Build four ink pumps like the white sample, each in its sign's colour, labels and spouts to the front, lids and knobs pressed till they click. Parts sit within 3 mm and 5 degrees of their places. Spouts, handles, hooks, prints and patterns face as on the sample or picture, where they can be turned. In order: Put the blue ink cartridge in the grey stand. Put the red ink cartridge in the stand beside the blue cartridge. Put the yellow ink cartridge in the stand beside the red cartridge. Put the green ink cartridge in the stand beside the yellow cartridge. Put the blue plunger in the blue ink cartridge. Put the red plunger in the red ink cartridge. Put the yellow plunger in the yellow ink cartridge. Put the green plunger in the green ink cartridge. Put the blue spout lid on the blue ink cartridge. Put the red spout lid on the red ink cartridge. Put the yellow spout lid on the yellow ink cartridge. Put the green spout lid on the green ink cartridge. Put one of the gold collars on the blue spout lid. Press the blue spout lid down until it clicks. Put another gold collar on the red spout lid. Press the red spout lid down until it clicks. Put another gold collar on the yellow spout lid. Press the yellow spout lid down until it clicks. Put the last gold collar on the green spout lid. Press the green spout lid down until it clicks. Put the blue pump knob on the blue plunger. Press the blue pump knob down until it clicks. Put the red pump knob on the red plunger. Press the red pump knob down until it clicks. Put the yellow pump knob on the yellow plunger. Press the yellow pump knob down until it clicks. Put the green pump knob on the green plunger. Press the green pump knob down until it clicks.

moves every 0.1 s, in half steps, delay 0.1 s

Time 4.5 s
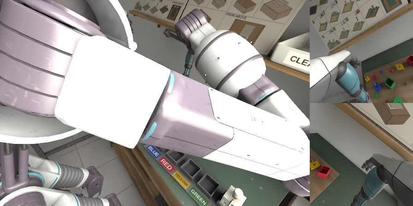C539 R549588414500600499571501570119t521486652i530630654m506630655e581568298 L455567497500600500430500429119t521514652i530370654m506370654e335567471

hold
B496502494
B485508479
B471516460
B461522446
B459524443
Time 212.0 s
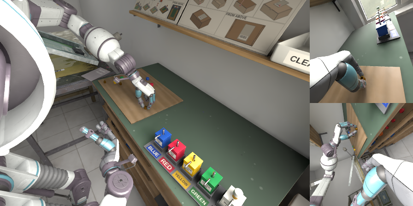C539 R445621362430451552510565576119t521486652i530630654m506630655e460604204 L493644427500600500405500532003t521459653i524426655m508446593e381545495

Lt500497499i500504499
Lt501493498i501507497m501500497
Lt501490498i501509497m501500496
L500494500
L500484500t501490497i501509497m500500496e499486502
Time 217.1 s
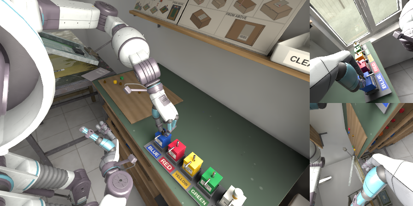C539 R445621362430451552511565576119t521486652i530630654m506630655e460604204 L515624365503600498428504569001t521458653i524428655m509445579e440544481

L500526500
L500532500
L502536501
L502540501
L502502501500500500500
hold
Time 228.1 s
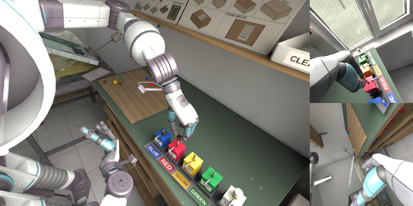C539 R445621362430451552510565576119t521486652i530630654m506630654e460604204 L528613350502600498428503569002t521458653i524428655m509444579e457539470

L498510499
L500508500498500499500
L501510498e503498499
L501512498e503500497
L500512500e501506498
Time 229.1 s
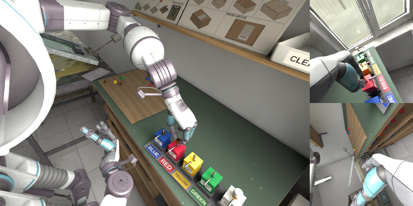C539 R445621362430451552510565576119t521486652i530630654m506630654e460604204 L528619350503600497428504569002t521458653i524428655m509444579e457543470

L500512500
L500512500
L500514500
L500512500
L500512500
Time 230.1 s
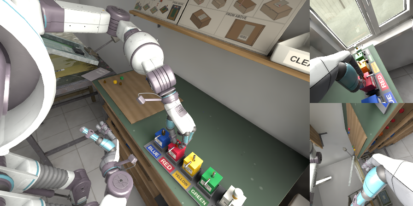C539 R445621362430451552510565576119t521486652i530630654m506630654e460604204 L528624350503600497428504569002t521458653i524428655m509444579e456547469

L500502500
L500506500
L500512500
L501514498
L501518498
L500520500
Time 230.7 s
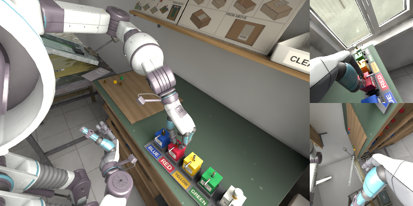C539 R445621362430451552511565576119t521486652i530630654m506630654e460604204 L528624350503600497428504569002t521458653i524428655m509444579e456548469

L500524500
L500530500
L500534500
L500538500
L500542500e494522498
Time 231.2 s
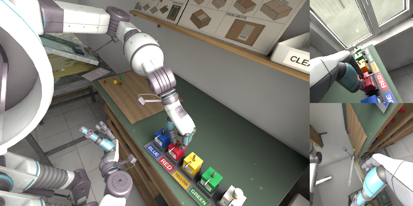C539 R444621362430451552511565576119t521486652i530630654m506630655e460604204 L528624350503600498428504569002t521458653i524428655m509444579e457548469

R504500500 L504502500e499500502
L502502501e495504502
R504500500 Le492510503
hold
hold
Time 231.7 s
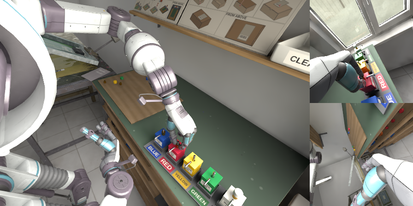C539 R445621362430451552510565576119t521486652i530630654m506630655e460604204 L529624349502600498428503569002t521458653i524428655m509444579e457547469

hold
L499502502
L497500501
hold
hold
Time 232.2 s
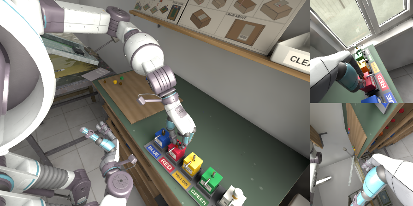C539 R445621362430451552510565576119t521486652i530630654m506630655e460604204 L528624350503600497428504569002t521458653i524428655m509444579e456548469

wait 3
L500502500
hold
hold
Lt500496499i501504499
Lt500501500i500501500
Li500499500
Lt500501500
Lt500501500i500499500
Li500499500
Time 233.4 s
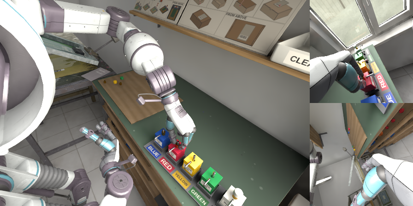C539 R445621362430451552510565576119t521486652i530630654m506630655e460604204 L528624350503600497428504569004t521460653i524426655m509444579e456548469

Lt500506500i499495500m500500501
Lt501508500i499492499m500499504
Lt500509500m500501508
Lt500507501i499497500m500501505
L500494500t500502500m499502508
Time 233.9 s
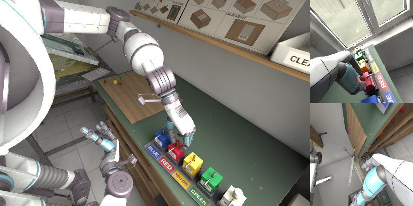C539 R445621362430451552510565576119t521486652i530630654m506630655e460604204 L528624350503600497428504569015t521467653i523419654m509445585e456548469

L500482500t500497500i500501500m499501506
L500466500m500500506
L500452500
L495450513
L483460530499496502500
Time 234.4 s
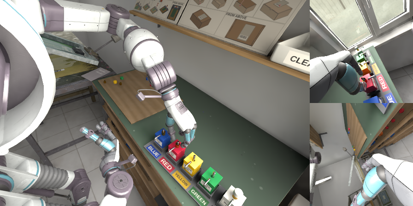C539 R445621362430451552510565576119t521486652i530630654m506630655e460604204 L528618350503600497428504569013t521466653i523419654m509446592e456544470

L468476556499492502500e447478543
L452488584499488502500e417482558
L439500604500486500500e391488567
L432508615499482502500e373494568
L430514618499480502500e363498562
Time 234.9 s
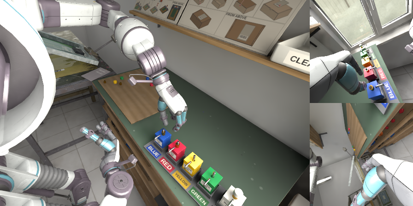C539 R445621362430451552511565576119t521486652i530630654m506630655e460604204 L519612365503600497423504564013t521465653i523419654m509446592e440539481

L430516620501480503500e357494555
L430518620501480503500e353494544
L430518618501478503500e353492533
L432518619501476503500e353488525
L430520618501474503500e355486515
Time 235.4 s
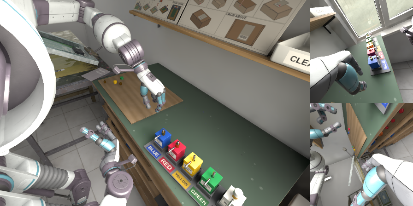C539 R445621362430451552511565576119t521486652i530630654m506630655e460604204 L502616395502600497413503549013t521465653i523419654m509446592e404538494

L430520618501474503500e353484508
L430518618501474503500e357482498
L431518621501476503500e361482489
L431518621501476503500e369480481
L430518618501476503500e376480476
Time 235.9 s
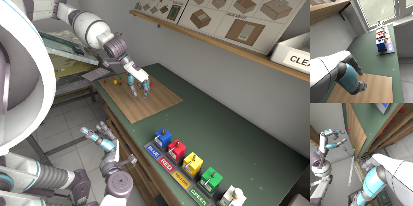C539 R445621362430451552511565576119t521486652i530630654m506630654e460604204 L484621425502600498404502528013t521465653i523419654m509446592e367534495

L430518618501476503500e384482471
L430520620502476501500e393484466
L431518621502476501500e402480465
L430520618502478501500
L432522619501480503500
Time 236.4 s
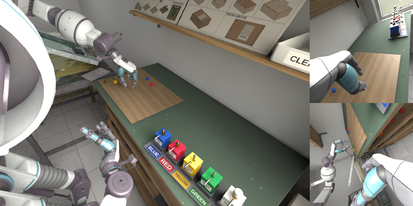C539 R445621362430451552511565576119t521486652i530630654m506630655e460604204 L466626455501600498400501508013t521465653i523419654m509446592e338529488

L435526613501482503500
L440526605502484501500
L449528589502486501500
L460530570502490501500
L474530546502494501500
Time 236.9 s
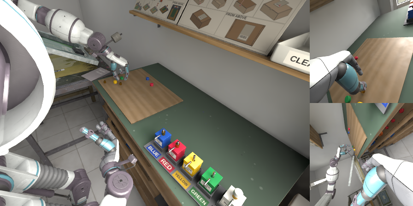C539 R445621362430451552511565576119t521486652i530630654m506630654e460604204 L450633484500600499400500492013t521465653i523419654m509446592e322526480

L485526524502496501500
L494518508
L499508502
hold
hold
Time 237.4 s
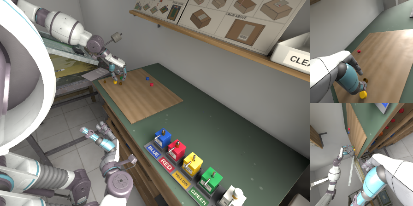C539 R445621362430451552510565576119t521486652i530630654m506630654e460604204 L447637488500600499401500490013t521465653i523419654m509446592e322527480

hold
hold
hold
L502498501
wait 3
L500506500
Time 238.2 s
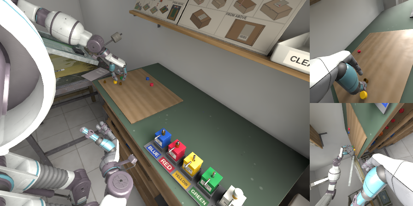C539 R445621362430451552510565576119t521486652i530630654m506630655e460604204 L447637489500600500401500490013t521465653i523419654m509446592e322527480

L503510499
L503520499
L502526501500498500500
L500528500
L500522500
